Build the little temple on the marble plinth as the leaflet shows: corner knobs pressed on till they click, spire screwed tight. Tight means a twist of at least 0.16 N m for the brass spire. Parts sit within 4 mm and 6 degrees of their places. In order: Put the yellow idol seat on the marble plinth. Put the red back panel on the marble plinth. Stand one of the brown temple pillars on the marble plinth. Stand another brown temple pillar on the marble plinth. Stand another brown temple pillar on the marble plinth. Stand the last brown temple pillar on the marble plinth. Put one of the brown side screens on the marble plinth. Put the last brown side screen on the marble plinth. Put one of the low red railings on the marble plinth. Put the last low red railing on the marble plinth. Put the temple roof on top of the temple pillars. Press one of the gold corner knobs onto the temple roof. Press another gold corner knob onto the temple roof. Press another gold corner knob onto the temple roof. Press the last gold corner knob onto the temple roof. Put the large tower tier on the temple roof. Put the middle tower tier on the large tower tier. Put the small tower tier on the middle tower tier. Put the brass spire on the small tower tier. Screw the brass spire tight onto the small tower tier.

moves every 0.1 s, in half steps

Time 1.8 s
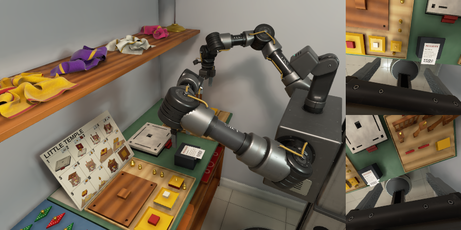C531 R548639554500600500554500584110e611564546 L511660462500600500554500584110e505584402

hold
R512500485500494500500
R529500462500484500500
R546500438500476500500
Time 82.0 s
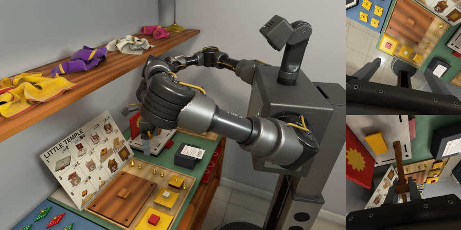C531 R476668530476582448591499458023e553599580 L481635423500600500519500598110e497560365

R410512433
R403512445
R397514462
R397516485
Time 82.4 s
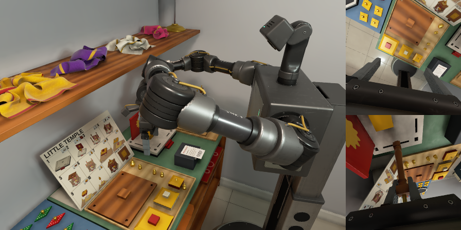C531 R456670518476582448591499458023e534600563 L481635423500600500519500598110e497560365

R402518506e420500381
R413516523e428510371
R424512532501504503500e443536372
R450504526501502503500e464544412
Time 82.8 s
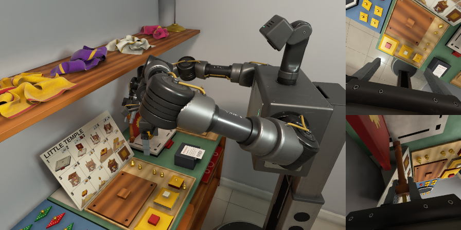C531 R438674521476582447590499457023e519604537 L481635423500600500519500598110e497560365

R477498515e487528459
hold
hold
hold
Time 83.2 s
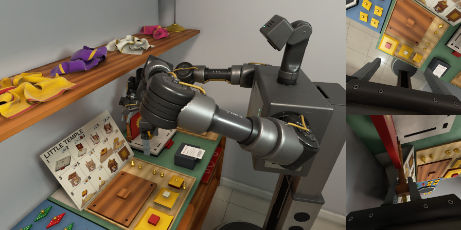C531 R435674523475582448590500457023e517607531 L481635423500600500520500598110e497560365

R504504506
R508508512
R507510511
R504508508
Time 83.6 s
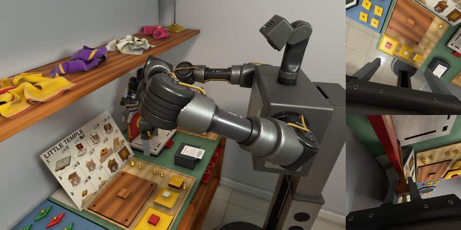C531 R436675525475582448590500457023e518607533 L481635423500600500519500598110e497560365

R501510503
R500512500502500501500
R501520498
R500526500
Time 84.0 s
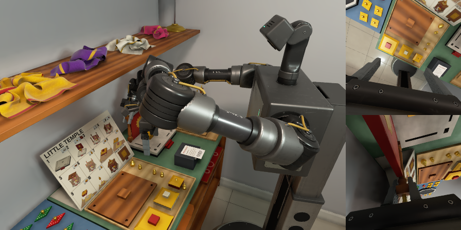C531 R436678525475582448590500457023e518609533 L481635423500600500519500598110e497560365

R499520502
hold
hold
hold
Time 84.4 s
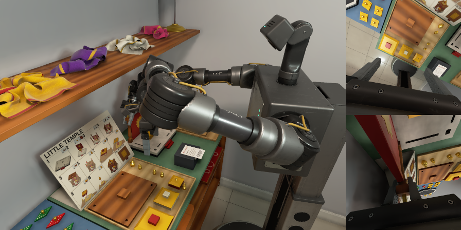C531 R436680525475582448590500457023e518612532 L481635423500600500519500598110e497560365

hold
R500504500501500498522
hold
hold
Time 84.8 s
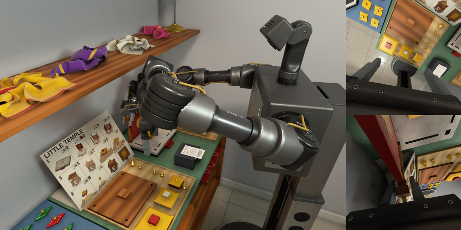C531 R436680525476582448590499457039e518612532 L481635423500600500520500598110e497560365

R500502500
hold
hold
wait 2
R511488523
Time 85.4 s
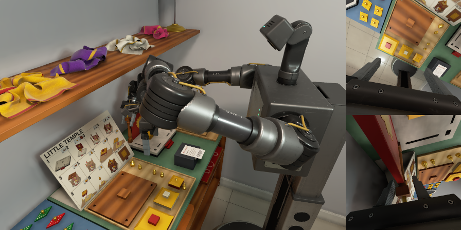C531 R436680525476582448590500457045e518612531 L481635423500600500520500598110e497560365

R522478549
R536468571
R544466578e526460567
R551462587e538456576
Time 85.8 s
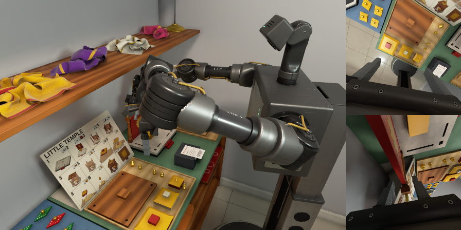C531 R442675537475582448590500457045e522605543 L481635423500600500520500598110e497560365

R557466587500500500500e545458581
R566472580e554460586
R576480571500500500505
R587490558
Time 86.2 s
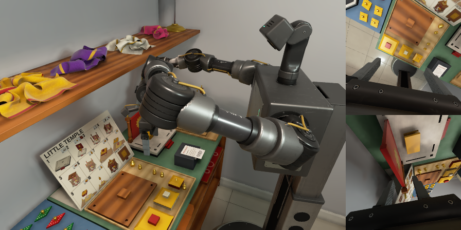C531 R455669554475582449590500456045e533596561 L481635423500600500519500598110e497560365

R599498549
R604502543
R604502541
R605504539
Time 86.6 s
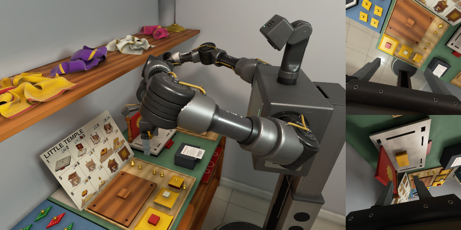C531 R473669563474582449590501456050e554593580 L481635423500600500520500598110e497560365

R607504540
R605504539
R605506539498498499500
R605510539
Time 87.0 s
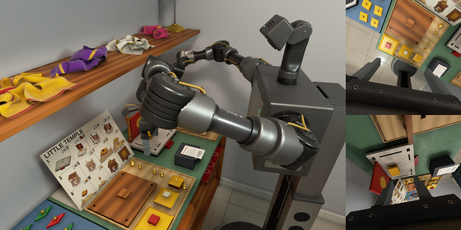C531 R497670572475582449590501457050e575593591 L481635423500600500519500598110e497560365

R605514539
R604522536
R601528533
R586530527
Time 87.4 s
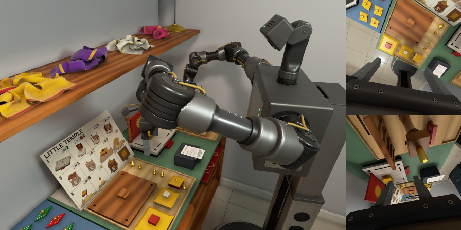C531 R519674580475582448590501457050e594596596 L481635423500600500519500598110e497560365

R569526521
R539516510
hold
hold
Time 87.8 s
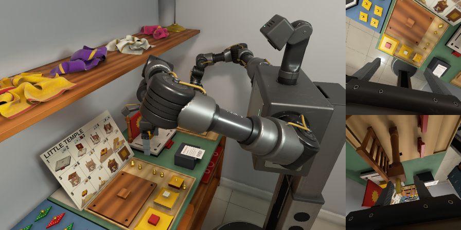C531 R528678583475582448590500457050e602598597 L481635423500600500519500598110e497560365

hold
R500500500
R505504510
R512512526501498498500
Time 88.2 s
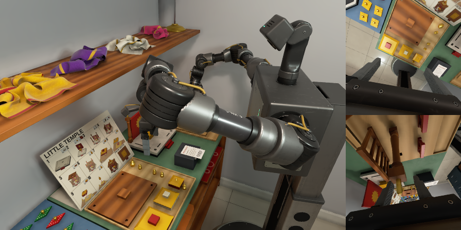C531 R528678583475582448590500457050e601598597 L481635423500600500519500598110e497560365

R515516535
R516518538
R513512528
R510506514
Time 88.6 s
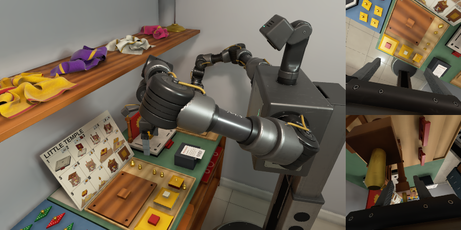C531 R531681590476582448591499458050e600599597 L481635423500600500520500598110e497560365

hold
R500500500
R498500499500500500460
R498500499500500500460
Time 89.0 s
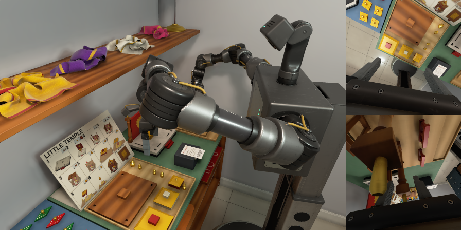C531 R532682591476582448591499458050e600599597 L481635423500600500519500598110e497560365

R500500500500500500460
R500500500500500500460
hold
hold
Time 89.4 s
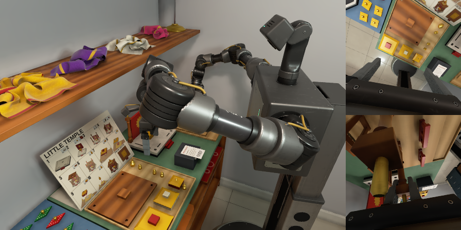C531 R532682591476582448591499458023e599599597 L481635423500600500519500598110e497560365

hold
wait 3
R501476498
R499454497
R493452489
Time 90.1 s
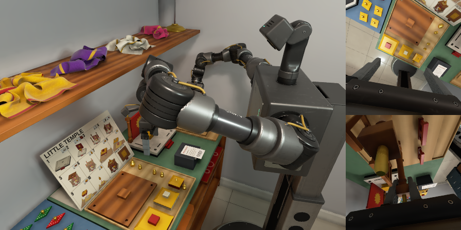C531 R531678591476582448591500458023e601598597 L481635423500600500519500598110e497560365

R483464472500500500500
R464474448
R448480427
R438484415e468488495
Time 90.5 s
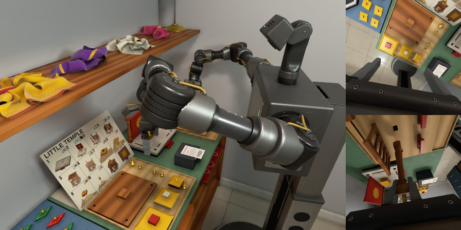C531 R525672581476582448591500458023e599596597 L481635423500600500519500598110e497560365

R434488414e460486498
R430490423
R429494439
R419496466
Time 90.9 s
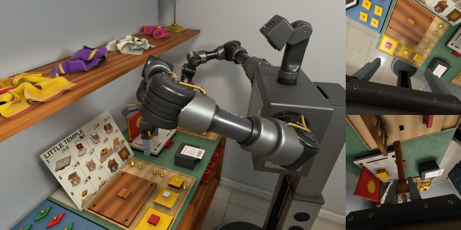C531 R513670567477582448591499458023e588594595 L481635423500600500519500598110e497560365

R408500489
R399502507
R396504517
R393504524501502503500
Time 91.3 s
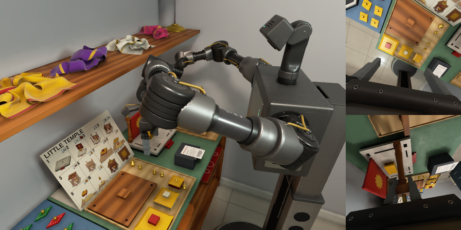C531 R494670565476582448591499458023e568593588 L481635423500600500520500598110e497560365

R392506528
R393512529502502501500
R398516528e373530400
R409518526e393554398
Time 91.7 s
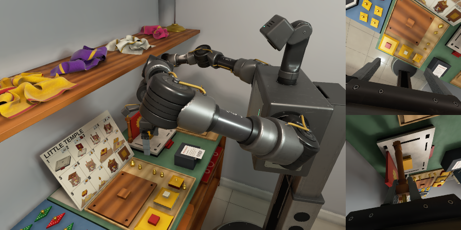C531 R469672571476582448590499457023e542597571 L481635423500600500520500598110e497560365

R428514522
R462508511
hold
hold
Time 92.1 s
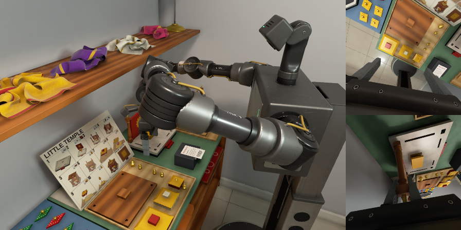C531 R459674574476582448590500457023e532608559 L481635423500600500520500598110e497560365

R501500503
hold
hold
hold
